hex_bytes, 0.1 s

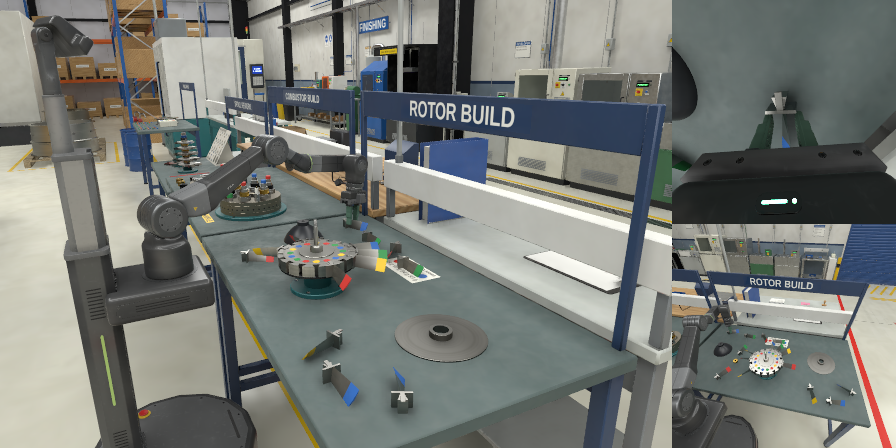R 48 565 1866, -9 99 -10, 62 13 78, 30. Base. Camera 593, -1 29 96, 100 3 0

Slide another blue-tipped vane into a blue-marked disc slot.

80080180F800800800B98800800800
